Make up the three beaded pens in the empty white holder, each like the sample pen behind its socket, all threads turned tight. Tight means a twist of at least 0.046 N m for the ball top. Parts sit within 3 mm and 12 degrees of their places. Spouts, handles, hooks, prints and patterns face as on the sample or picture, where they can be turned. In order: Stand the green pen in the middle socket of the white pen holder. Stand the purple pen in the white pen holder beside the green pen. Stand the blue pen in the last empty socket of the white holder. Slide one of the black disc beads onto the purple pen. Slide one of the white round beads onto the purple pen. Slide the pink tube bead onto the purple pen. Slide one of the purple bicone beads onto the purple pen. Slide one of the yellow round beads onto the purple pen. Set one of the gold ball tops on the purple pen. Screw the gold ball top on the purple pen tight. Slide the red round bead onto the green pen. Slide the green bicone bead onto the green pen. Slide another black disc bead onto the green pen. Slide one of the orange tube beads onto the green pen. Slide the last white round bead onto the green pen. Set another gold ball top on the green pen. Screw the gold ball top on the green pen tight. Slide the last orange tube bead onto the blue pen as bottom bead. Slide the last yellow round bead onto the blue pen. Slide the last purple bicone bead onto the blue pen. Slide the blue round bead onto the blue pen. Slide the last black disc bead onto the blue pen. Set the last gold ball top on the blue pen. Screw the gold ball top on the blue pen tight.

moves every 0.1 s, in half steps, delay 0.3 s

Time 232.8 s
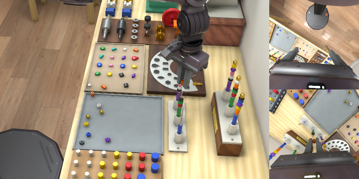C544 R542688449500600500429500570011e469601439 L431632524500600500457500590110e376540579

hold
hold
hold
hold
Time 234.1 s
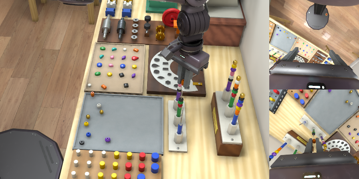C544 R541687449500600500429500570011e469601438 L431632524500600500457500590110e376540579

R495518495
R495520497
R496516499
R494514501
R495514503
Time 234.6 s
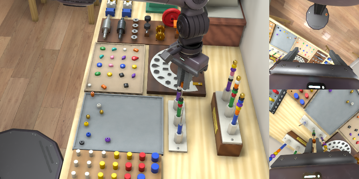C544 R541690448500600500429500570011e469603438 L431632524500600500457500590110e376540579

R494522501
R494532501
R496532501
R496524501
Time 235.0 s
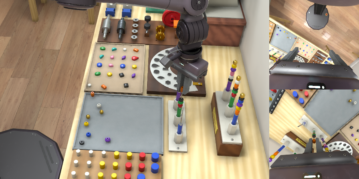C544 R541696448500600500429500570011e469605439 L431632524500600500457500590110e376540579

R494512501
hold
R494498499
hold
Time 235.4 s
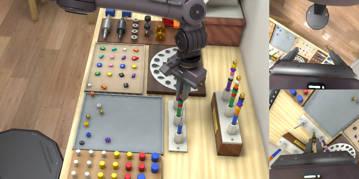C544 R541701448500600500429500570011e469609440 L431632524500600500457500590110e376540579

hold
hold
R494498501500500498514
hold
